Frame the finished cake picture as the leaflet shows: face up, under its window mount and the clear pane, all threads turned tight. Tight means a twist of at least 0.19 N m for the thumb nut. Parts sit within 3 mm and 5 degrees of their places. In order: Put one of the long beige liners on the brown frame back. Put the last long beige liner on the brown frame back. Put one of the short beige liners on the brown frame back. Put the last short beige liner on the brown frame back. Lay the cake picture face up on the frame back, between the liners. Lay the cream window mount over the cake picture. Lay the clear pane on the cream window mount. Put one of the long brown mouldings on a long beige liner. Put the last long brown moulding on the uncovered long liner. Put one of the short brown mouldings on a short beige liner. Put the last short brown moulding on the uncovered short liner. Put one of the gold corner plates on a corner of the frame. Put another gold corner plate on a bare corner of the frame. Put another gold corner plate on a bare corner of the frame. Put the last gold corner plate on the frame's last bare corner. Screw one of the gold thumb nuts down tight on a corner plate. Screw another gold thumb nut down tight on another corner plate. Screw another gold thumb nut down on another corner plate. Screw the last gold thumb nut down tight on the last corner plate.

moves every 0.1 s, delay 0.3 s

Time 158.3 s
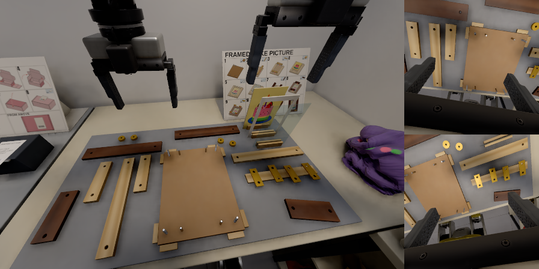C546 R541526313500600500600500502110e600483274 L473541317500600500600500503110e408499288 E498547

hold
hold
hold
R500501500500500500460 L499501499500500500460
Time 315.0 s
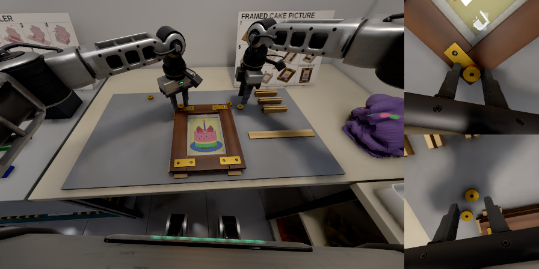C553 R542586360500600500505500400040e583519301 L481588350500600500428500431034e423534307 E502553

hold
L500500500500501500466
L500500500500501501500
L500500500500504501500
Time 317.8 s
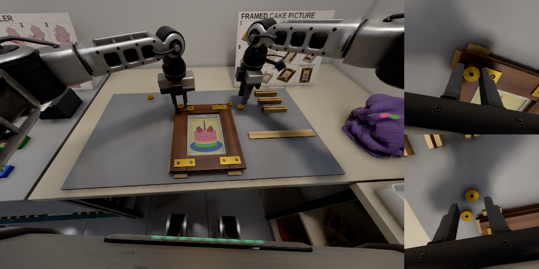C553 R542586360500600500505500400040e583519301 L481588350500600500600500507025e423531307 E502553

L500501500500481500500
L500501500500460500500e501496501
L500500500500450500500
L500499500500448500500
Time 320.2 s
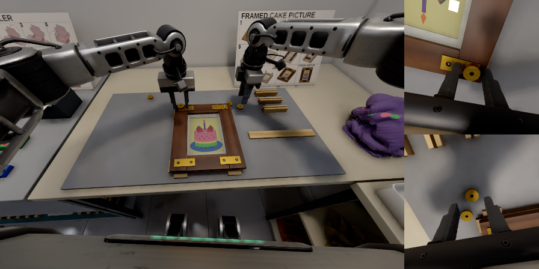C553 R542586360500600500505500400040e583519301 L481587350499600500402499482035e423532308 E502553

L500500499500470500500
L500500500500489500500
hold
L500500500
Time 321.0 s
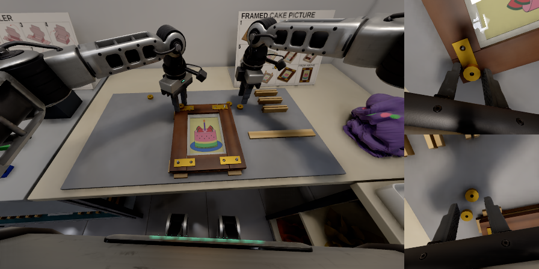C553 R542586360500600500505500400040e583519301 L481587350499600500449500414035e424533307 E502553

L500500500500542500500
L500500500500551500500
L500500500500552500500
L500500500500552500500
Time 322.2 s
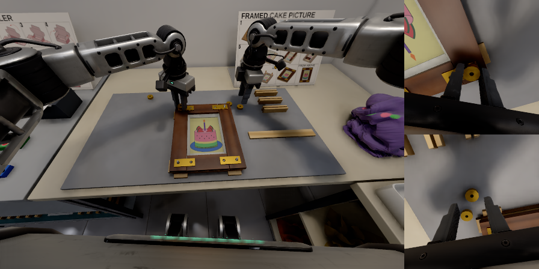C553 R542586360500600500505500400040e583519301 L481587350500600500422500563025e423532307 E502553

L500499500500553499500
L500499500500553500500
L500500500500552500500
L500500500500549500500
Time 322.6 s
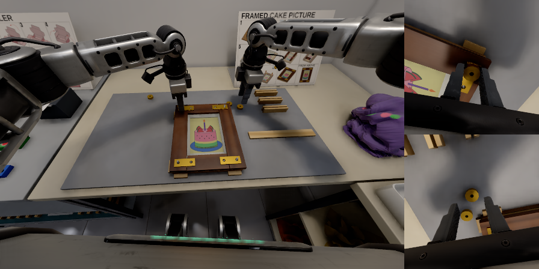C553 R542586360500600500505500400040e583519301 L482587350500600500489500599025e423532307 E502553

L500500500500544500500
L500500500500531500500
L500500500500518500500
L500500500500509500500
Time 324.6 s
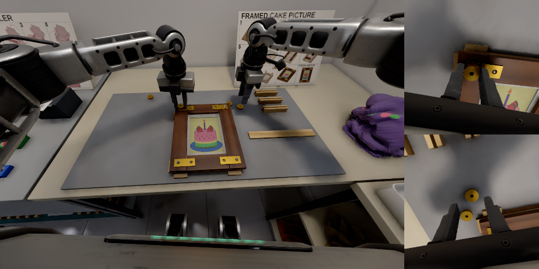C553 R542586360500600500505500400040e583519301 L481587350500600500599500489024e423531307 E502553

L500500500500502499500
hold
hold
R500506500
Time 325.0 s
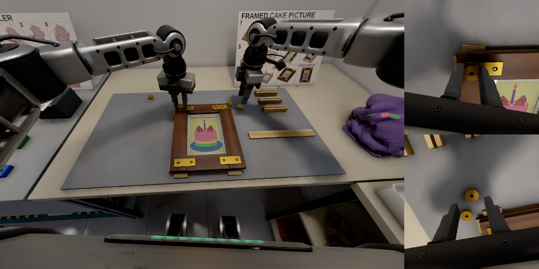C553 R542586360500600500505500400040e583519301 L481587350500600500598500479024e423531308 E502553

R500512500
R500519499
R500522500500499499500 L501500500500501500500
R500520500
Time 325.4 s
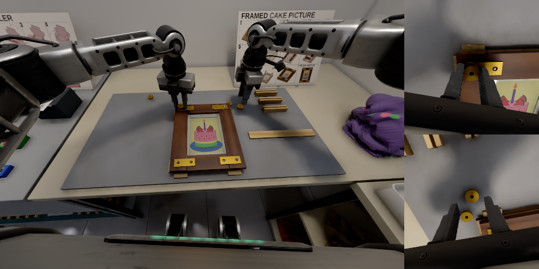C553 R542587360500600500505500400040e583519301 L481587350500600500598500479024e423531307 E502553

R500514500
R501508500
hold
R500500500
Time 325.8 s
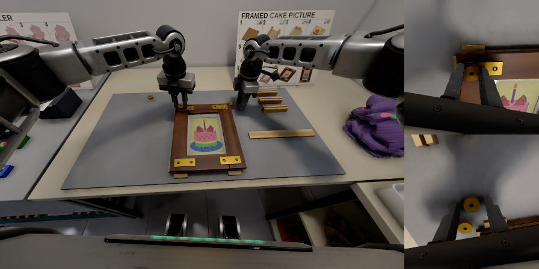C553 R542596360501600500506500400040e582524302 L482587350500600500598500479024e423531307 E502553

R500499500500500500460 L500500500500501500514
hold
L500500500
hold
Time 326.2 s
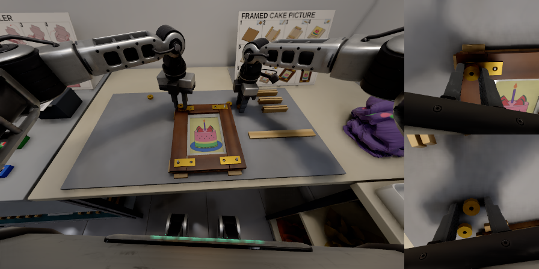C553 R542597360501600500506500400040e582525302 L482587350500600500598500479027e423531307 E502553

R500499500 L500498500
R500493500 L499492500
R500484500 L498486501500499500500
R499471498 L493487505500493500500
R498462494 L486491510500487500500
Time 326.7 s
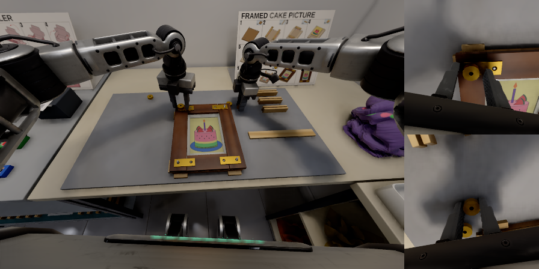C553 R542597360501600500506500400025e582525302 L482587350500600500598500478038e423531307 E502553

R496465483500495500500 L482496513500484500500
R494476470499489500500 L481499514500482500500
R491488459499485500500 L481500514500482500500e496496499
R489496453499483500500 L480500514500482500500
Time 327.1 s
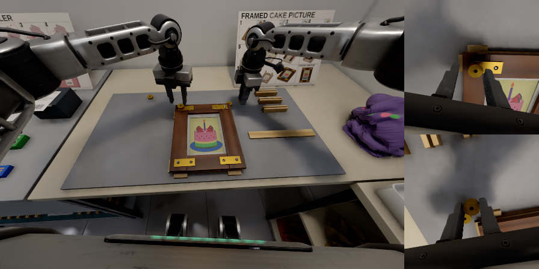C553 R542585359500600500506500400025e584519301 L479582352500600500599500487038e422529307 E502553

R489500451499482500500 L479500514500482500500
R489501450499483501500 L479501514500482500500
R488501450499483501500e512494491 L480500514500482500500
R488500449499483500500 L481500514500482501500
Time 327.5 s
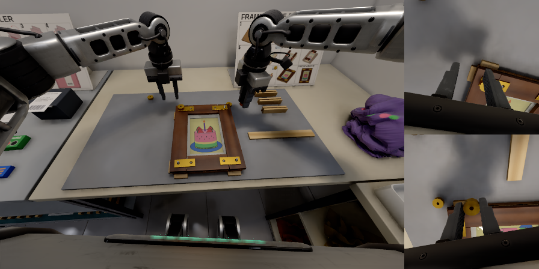C553 R538580342501600500526500403025e592514296 L470583358501600500599499514038e420528306 E502553

R488500450500482500500 L480500514500482501500
R489501450500482500500 L480500514500482500500
R489501452499483500500 L480500514501481500500
R490500456499485500500 L481500515501482500500
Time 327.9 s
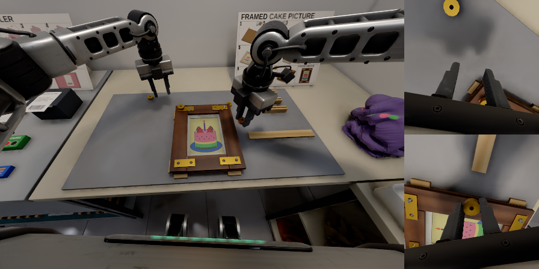C553 R533579321500600500550500413025e598511292 L461583364500600499591500541038e419528306 E502553

R493500468499489500500e496495501 L480500515500482501500
R495500481499494500500 L481500514500482501500
R497500490499497500500 L481501513500482500500
R499500495500498500500 L484502512500484500500
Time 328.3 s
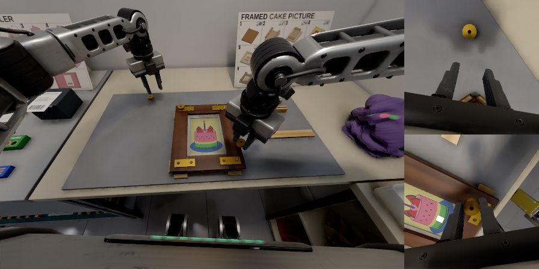C553 R529580300500600501570500428025e599511292 L453583371500600500576500564038e420528306 E502553

R500500498 L489506508500490500500
L496510504
L498509501
L499505500
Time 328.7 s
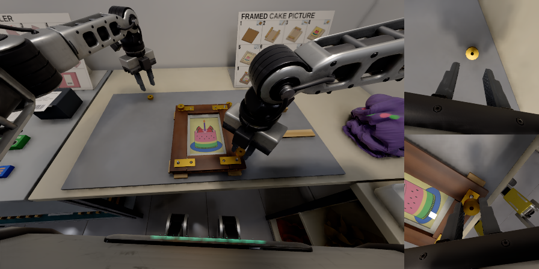C553 R527579295500600500574500433025e598509292 L445583376500600499557501582038e424528308 E502553

hold
hold
hold
R499505500
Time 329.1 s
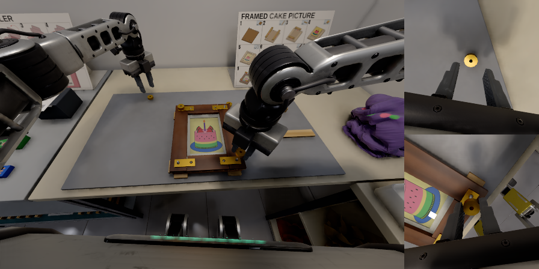C553 R527579295500600500574500433025e597509292 L443586377500600499554500584038e425530308 E502553

R499509500
R499512500
R499513500
R499511499
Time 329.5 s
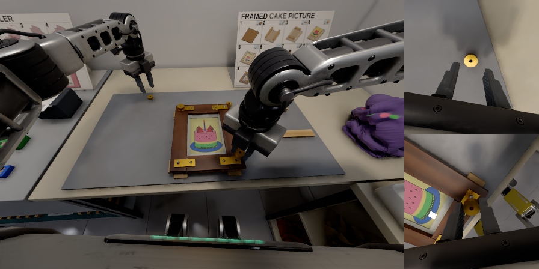C553 R527581295500600500574500433025e597510292 L443586377500600499555500584038e425530308 E502553

R500509500
R500507500
R500506500
hold
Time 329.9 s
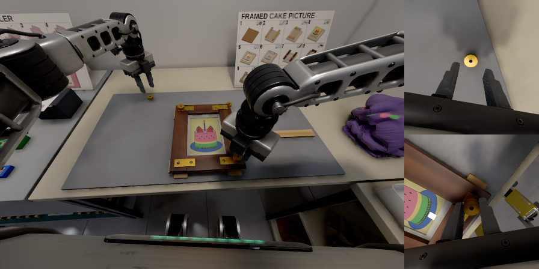C553 R527586294500600500574500433025e596512294 L443586377500600499555500584038e425530308 E502553

hold
hold
R500502499499523500500
R500502499499546500500e500499500
R500502499499555500500
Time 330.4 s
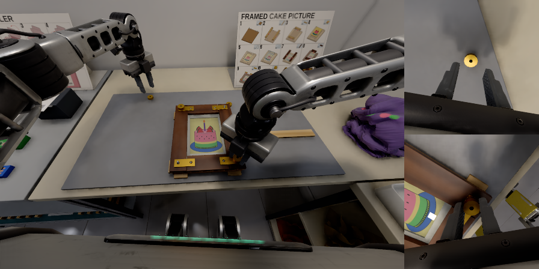C553 R527587295500600500574500433025e596514294 L443586378500600499555500584038e425530308 E502553

R500502499499556500500
R500502499499557500500
R500502499499557500500e499498500
R500502499499556500500
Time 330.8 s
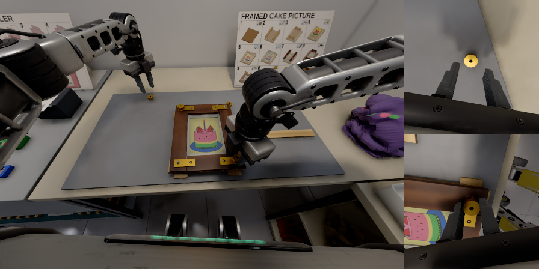C553 R527587295500600500530500405025e596513294 L443586377500600499555500584038e425530308 E502553

R500502499499556500500
R499502499499556500500
R499502499499556500500e500497500
R499502499499556500500
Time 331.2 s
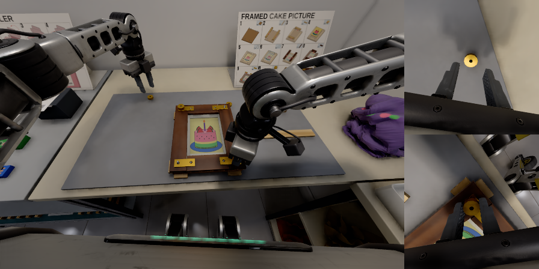C553 R527587295500600500450500414025e596513294 L443586378500600499555500584038e425529308 E502553

R499502499499556500500
R499502499499557500500
R499502499499557500500
R499502499499556500500e499498500
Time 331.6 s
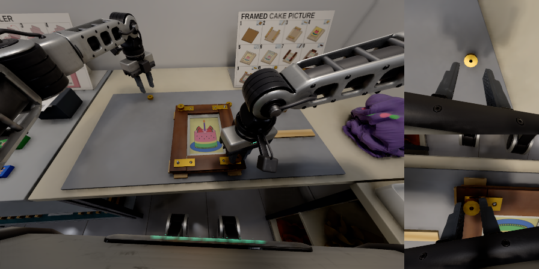C553 R527587295500600499402500479025e596512294 L443586377500600499555500584038e425529308 E502553

R499502499499552500510
R499502499499533500500
R499502499499509500500
R500500500500481500500
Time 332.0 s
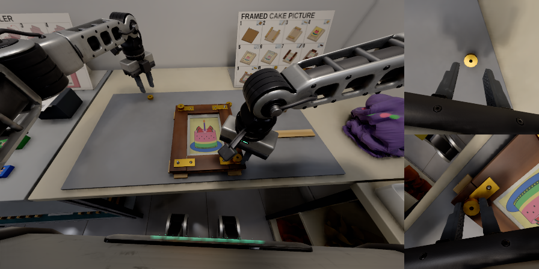C553 R527587295500600499419500558025e596512294 L443586377500600499555500584038e425529308 E502553

R500499500500460500500
R500500500500451501500e500500500
R500500500500449501500
R500500500501448500500
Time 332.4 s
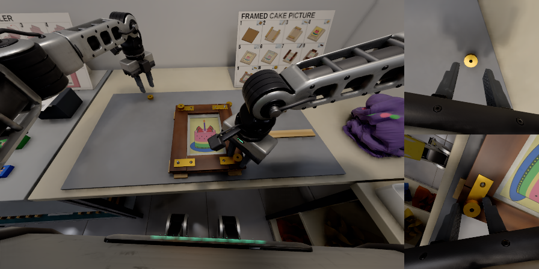C553 R526588294500600499429500571035e596512294 L443586377500600499555500584038e425529308 E502553

R500501500501448500500
R500500500500448501500e499501500
R500500500500448501500
R500500500500449500500
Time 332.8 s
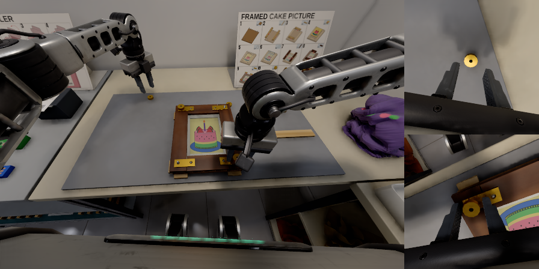C553 R526588294500600499400500503035e596513294 L443586377500600499555500584038e425530308 E502553

R500500500500449500500
R500500500500448500500e500499500
R500501500500448501500
R500501500500448501500
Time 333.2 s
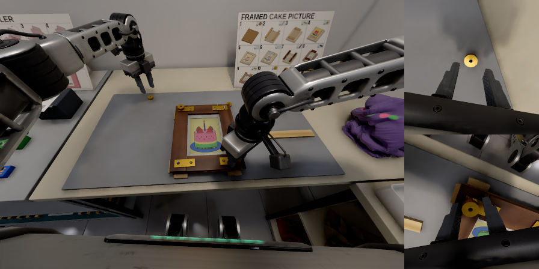C553 R526588294500600499426499432035e596514294 L443586377500600499555500584038e425530308 E502553

R500500500500449500500e499500501
R500500500501449500500
R500500501501448501500
R500501500500448501500e501500499
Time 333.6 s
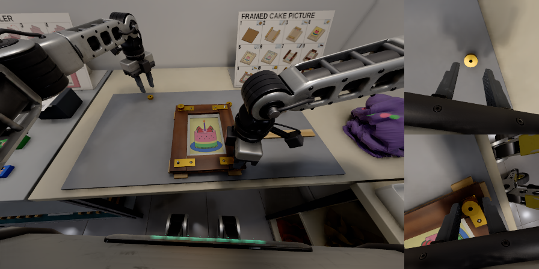C553 R526588294500600499495499400035e596514294 L443586377500600499555500584038e425529308 E502553

R500500500500448500500
R500500500500448500500
R500500500500449500500
R500501500500449500500e501499500
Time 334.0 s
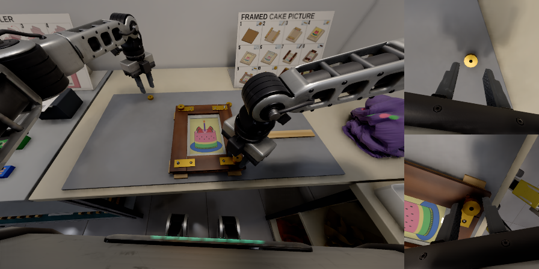C553 R526588294500600500566500425035e596514294 L443586377500600499555500584038e425530308 E502553

R500500500500448500500
R500500500500448500500
R500500500500449501500
R500500500500449501500e502499499
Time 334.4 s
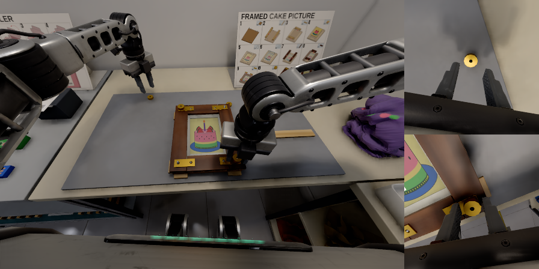C553 R526588294500600500600500493035e596514294 L443586377500600499555500584038e425530308 E502553

R500500500501452500500
R500500500501469500500
hold
hold
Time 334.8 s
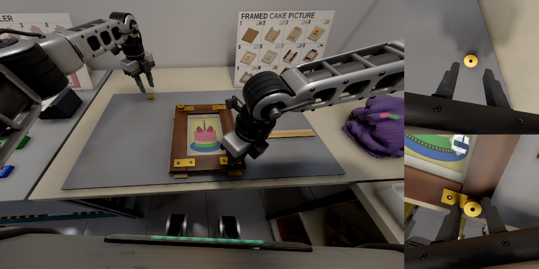C553 R526588294499600499577501564035e597515294 L443586377500600499555500584038e425529308 E502553

hold
R500499501500500499465
R500499501500504499500
R500499501500524500500
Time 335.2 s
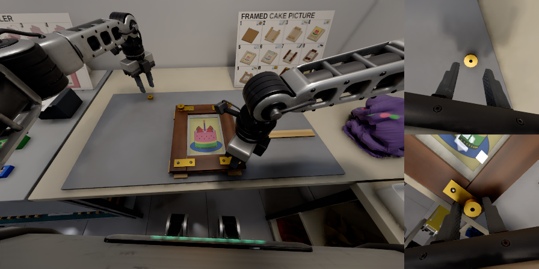C553 R526588294499600500556501583035e597515294 L443586377500600499555500584038e425529308 E502553

R500499500500545500500
R500499500500554500500e498497500
R500499500500556500500
R500499500501556500500
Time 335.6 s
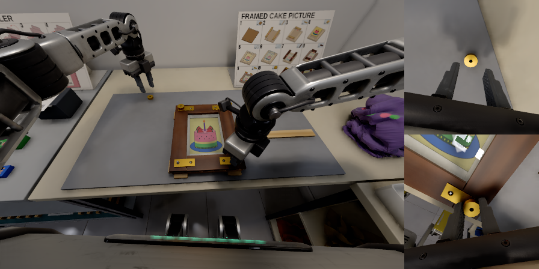C553 R526588295500600500575500567024e596515294 L443586377500600499555500584038e425529308 E502553

R500499500500556500500
R500499500500556500500e498497500
R499499500500556500500
R499499500500556500500
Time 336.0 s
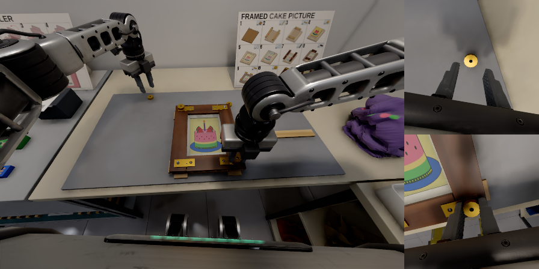C553 R527588295500600500599500490023e596514294 L443586377500600499555500584038e425530308 E502553

R499499500500556500500e497499501
R499499500500556500500
R499499500500556500500
R499499500500556500500e498498500
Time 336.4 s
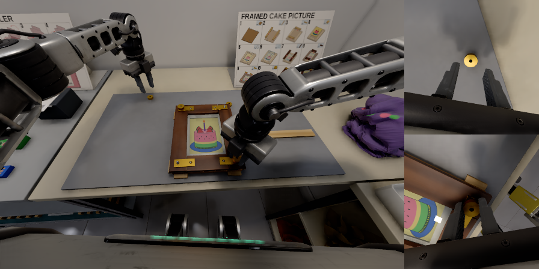C553 R526588295500600500559500419023e596514294 L443586377500600499555500584038e425530308 E502553

R499499500500556500500
R499499500500556500500
R499499500500556500500e499497500
R499499500500556500500
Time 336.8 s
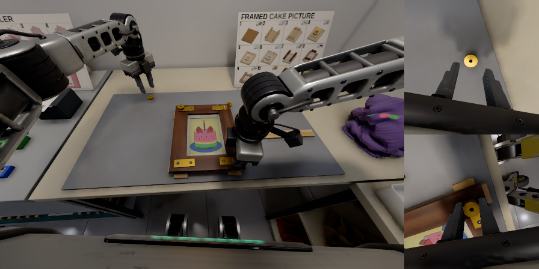C553 R527588294501600500480500402023e596514294 L443586377500600499555500584038e425530308 E502553

R499499500500556500500
R499498500500556499500e500496500
R499498500500556499500
R499498501500556499500
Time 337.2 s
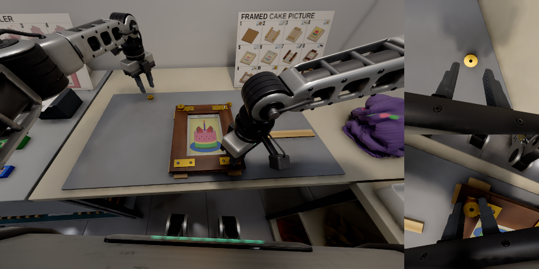C553 R526588294500600499414500450023e596513294 L443586377500600499555500584038e425530308 E502553

R500498501500556500500
R500498501500556500500e500495499
R500498500500552499511
R500498500500533500500
